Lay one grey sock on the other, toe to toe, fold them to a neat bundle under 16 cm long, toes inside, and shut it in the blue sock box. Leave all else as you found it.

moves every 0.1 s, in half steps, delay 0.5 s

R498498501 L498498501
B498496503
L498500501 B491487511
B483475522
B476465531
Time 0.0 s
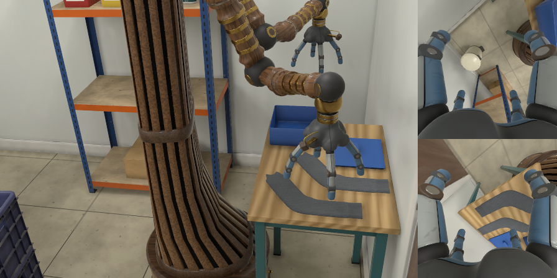C530 R572710546500600500502500600196t500390679i609500679m500609679r391500679e533663640 L614714780500600500498500400195t500610679i610500679m500390679r390500679e543654705

B471456538
B469452541
B469451542
B471455540
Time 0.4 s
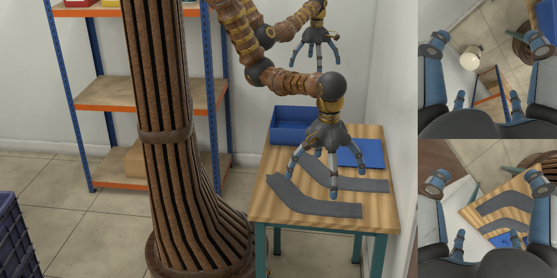C530 R573710546499600500499500600196t500390679i609500679m500609679r391500679e532663638 L610715781499600500500500400195t500610679i610500679m500390679r390500679e541654703

B475462534
R501498506 B482472525
B489483515
hold
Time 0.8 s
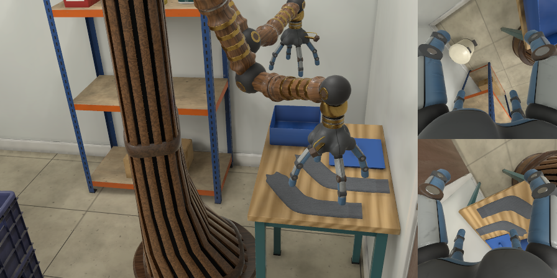C530 R574710538500600500488500599196t500390679i609500679m500609679r391500679e524663627 L584714775500600500512500401195t500610679i610500679m500390679r390500679e526654693

hold
hold
hold
hold
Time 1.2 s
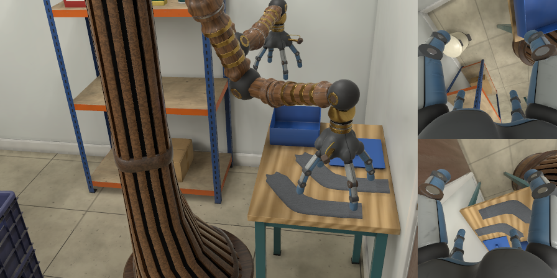C530 R578710533500600500478500598196t500390679i609500679m500609679r391500679e518663615 L565714770500600500522500402195t500610679i610500679m500390679r390500679e513654681

hold
hold
hold
hold
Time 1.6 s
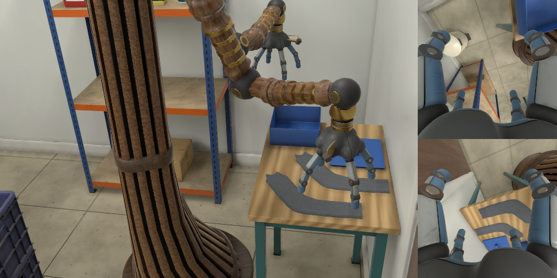C530 R579710534500600500478500598196t500390679i609500679m500609679r391500679e518663615 L565715771500600500522500402195t500610679i610500679m500390679r390500679e513654681

hold
hold
R497498499
R502496495498500501500
